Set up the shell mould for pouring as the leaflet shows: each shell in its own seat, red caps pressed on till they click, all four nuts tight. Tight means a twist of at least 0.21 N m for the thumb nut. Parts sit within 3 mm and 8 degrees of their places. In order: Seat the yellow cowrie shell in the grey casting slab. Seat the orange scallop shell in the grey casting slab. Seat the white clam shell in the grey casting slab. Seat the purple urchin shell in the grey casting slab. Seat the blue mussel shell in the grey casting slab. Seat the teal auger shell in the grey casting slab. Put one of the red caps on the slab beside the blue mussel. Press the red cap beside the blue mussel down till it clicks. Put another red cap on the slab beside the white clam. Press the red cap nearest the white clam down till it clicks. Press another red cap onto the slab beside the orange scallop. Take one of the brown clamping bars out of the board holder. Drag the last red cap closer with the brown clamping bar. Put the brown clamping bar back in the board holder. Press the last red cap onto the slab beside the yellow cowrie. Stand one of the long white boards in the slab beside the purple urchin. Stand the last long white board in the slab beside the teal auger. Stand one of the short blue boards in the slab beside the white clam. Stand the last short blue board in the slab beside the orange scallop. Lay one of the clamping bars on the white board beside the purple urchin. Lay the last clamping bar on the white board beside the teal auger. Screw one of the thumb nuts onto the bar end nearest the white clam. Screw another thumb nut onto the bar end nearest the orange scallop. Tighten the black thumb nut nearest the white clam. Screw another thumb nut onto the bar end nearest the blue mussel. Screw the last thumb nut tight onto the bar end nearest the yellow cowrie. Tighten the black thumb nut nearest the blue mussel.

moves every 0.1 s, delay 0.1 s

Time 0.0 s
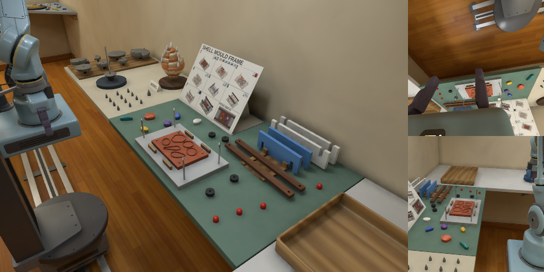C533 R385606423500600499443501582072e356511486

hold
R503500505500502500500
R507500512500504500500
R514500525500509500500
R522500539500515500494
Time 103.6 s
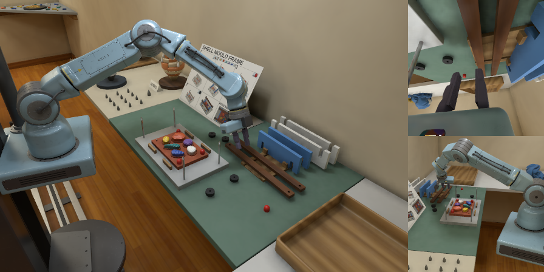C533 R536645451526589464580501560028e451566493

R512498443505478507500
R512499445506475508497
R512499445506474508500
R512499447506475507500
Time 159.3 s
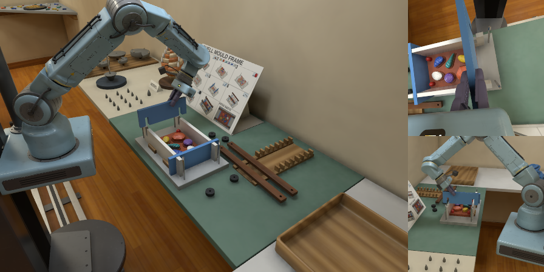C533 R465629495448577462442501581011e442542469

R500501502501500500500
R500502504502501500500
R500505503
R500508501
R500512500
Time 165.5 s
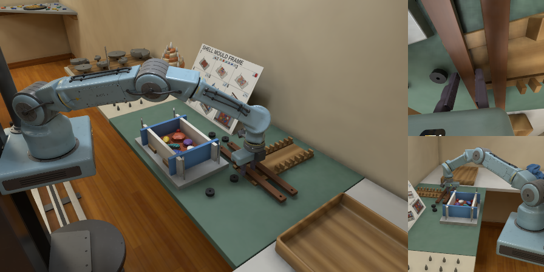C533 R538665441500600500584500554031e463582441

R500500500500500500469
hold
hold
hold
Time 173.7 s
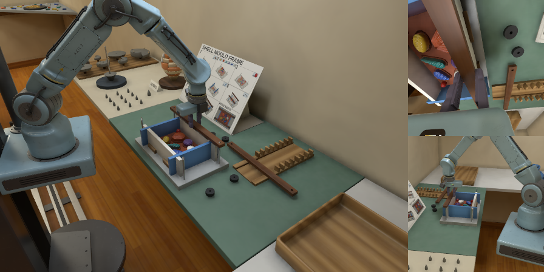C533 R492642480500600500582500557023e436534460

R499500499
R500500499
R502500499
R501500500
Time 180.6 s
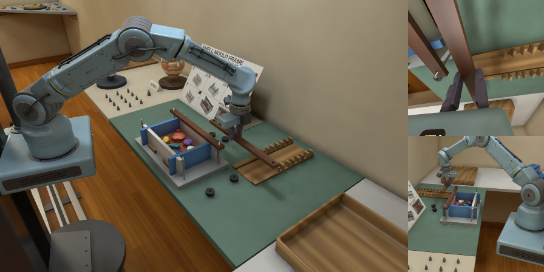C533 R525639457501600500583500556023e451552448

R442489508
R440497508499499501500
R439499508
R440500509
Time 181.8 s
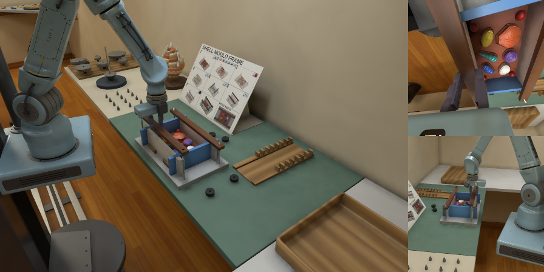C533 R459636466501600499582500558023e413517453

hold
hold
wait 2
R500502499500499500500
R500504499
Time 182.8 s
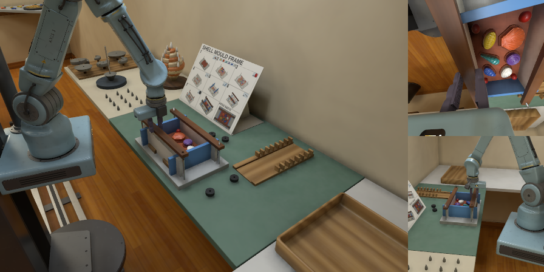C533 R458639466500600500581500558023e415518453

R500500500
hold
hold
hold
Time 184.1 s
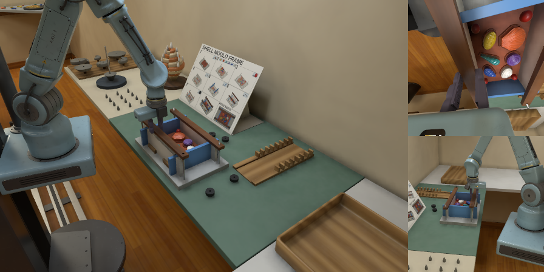C533 R459639466500600499581500558023e416519454

R499500503
R498500503501500500500
hold
R496500502
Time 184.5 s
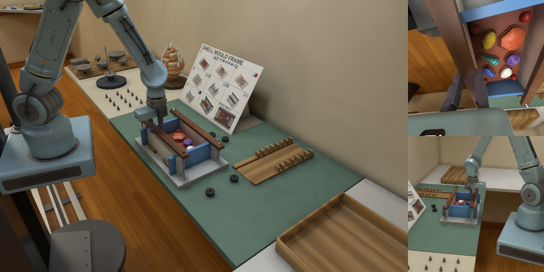C533 R459639466501600499581500559023e416519454

R497501501
R497501501
R498500501
R498500500
R499500500
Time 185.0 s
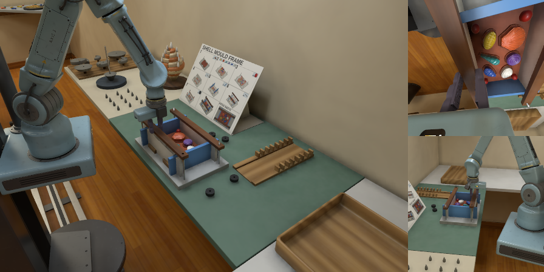C533 R458639466501600500582499558023e416518454

R500501501
R500501502
hold
R499500502
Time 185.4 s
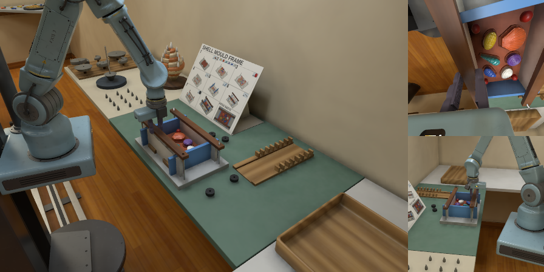C533 R458639466500600500581500558023e416519453

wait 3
R499502501
R500503500
R500505500
R500506501
R500505501
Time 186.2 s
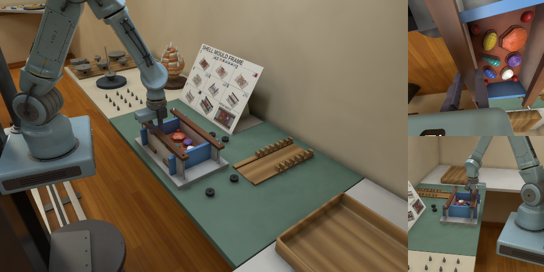C533 R459641466500600500581500558023e417519453

R499505501
R500500500500500500500
hold
hold
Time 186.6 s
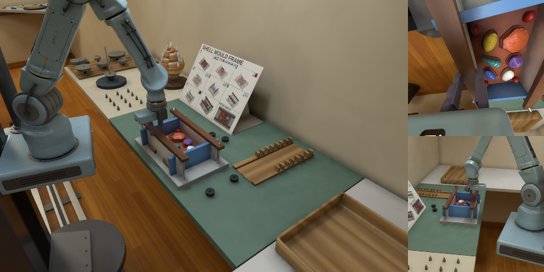C533 R459642466500600500581500558023e418520454

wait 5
R500500499
R501500500
R501500501
R499500502
R498500501
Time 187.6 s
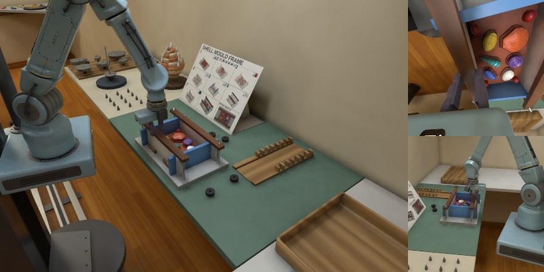C533 R459642466500600500582500558023e418520454

R498500500
R498501499
R499501499
R501500500
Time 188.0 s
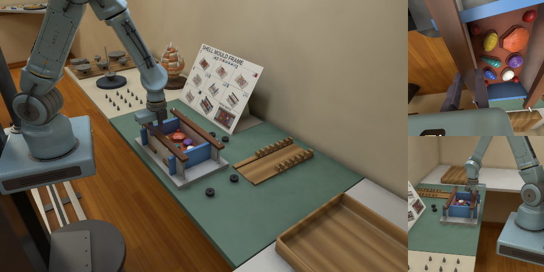C533 R458642466501600500581500558023e418520454

hold
R500500501
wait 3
R499501500
R500502500
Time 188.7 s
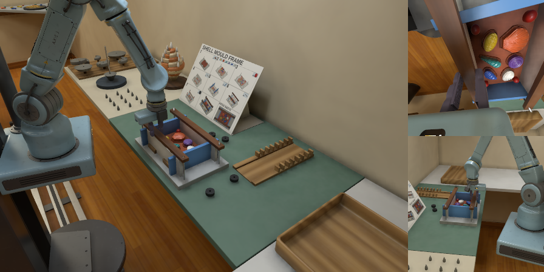C533 R459642466501600500581500558023e418520454

R500503500
R500504500
R500504500
R500504500
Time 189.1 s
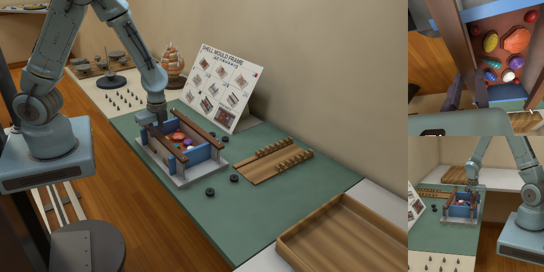C533 R459643466501600500581500558023e419521454

R500503500
hold
hold
hold
R500500500500500500510
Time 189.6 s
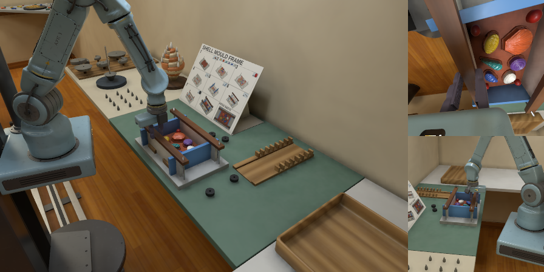C533 R459645466501600500581500558023e420521455

R500500500500500500506
hold
hold
R501493500
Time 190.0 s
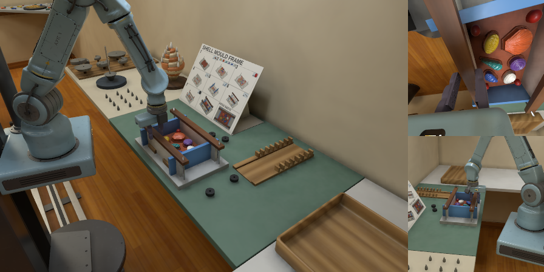C533 R459645466501600500581500558029e420521455

R501481501
R506479498500496500500
R513486493500489500500
R526495486500479500500
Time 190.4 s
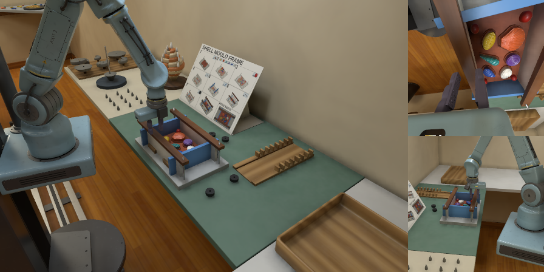C533 R460639466501600500580500560029e416519453

R540498479500468500500
R551499474500460500503
R554500473500457500500
R554500473500457500504e527527466
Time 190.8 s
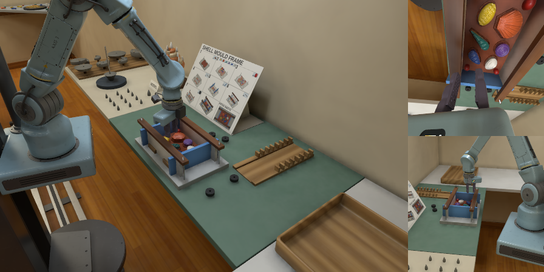C533 R476637457500600500546500589030e423524444

R552500474500459500500e526530465
R551500474500460500500e524533465
R549500475500462499500e523534471
R548500476500463499500e523536475
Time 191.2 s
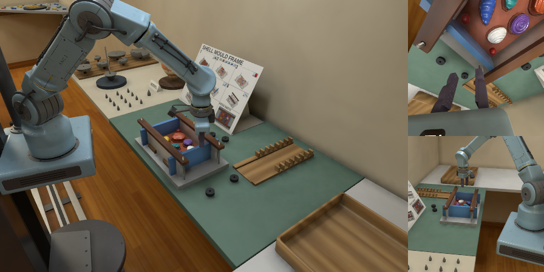C533 R498637446500600500485500599034e434537429

R545504478500465500500e523538481
R541510480500468500503
R528522486500478499500
R514530494500488499500
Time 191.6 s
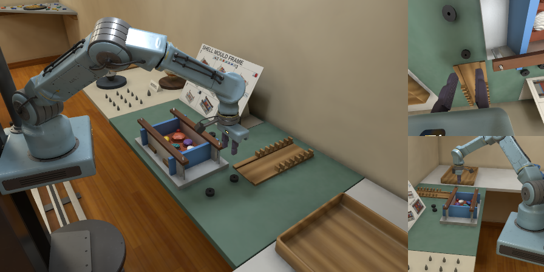C533 R518639436499600500437500578036e444553421

R505528498
R502520500
R500510501
hold
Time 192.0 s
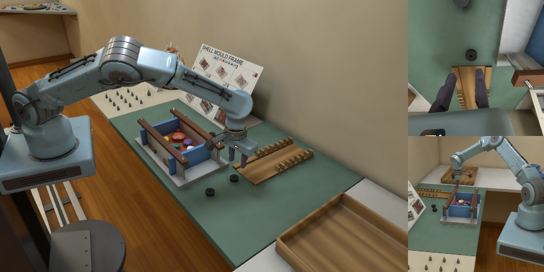C533 R521650434500600500429500571037e449562420

hold
hold
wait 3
R500499501
hold
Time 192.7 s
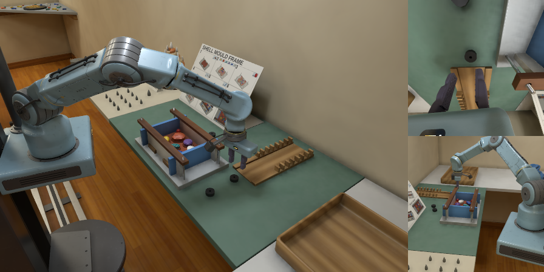C533 R521651434500600500429500571037e449562420

hold
hold
R497511500
R495523500
R497530500
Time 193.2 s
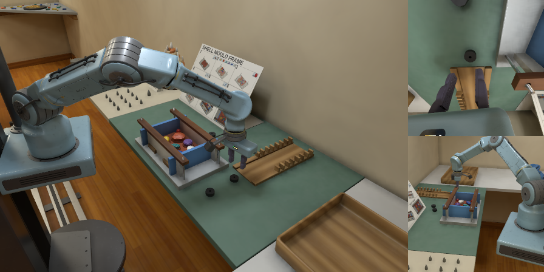C533 R521652434500600500429501571037e449562420

R499529500
R500523500
R500515500
R500507500
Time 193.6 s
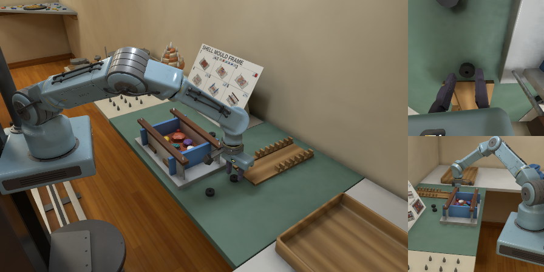C533 R520664434500600500429500571037e452568419

hold
hold
R500500500501500500463
hold
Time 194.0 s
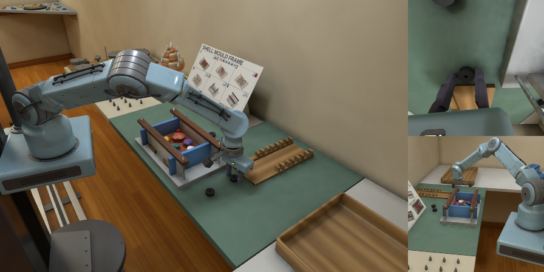C533 R520666434500600500429500571037e453569419

hold
R500500500
hold
hold
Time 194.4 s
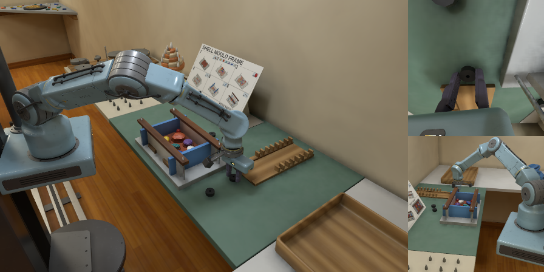C533 R520666434500600500429500571029e453570419

hold
hold
R500493500e498498497
R500484500
R500471500
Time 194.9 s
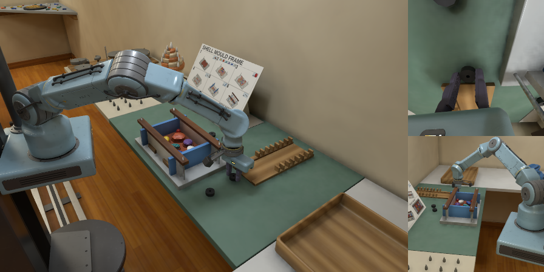C533 R520664434500600500429500571029e452569418

R500461500499499500500
R498454502499494500500
R495454504500488501500
R491457508500475501500
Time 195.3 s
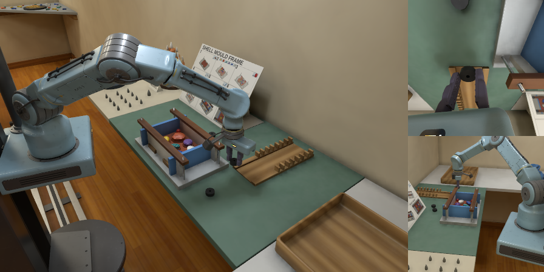C533 R519647435500600500425501566029e448560419

R488462512500463500500e484479497
R485474515500455500500e486485494
R485487515500452500500
R485495516500452500500
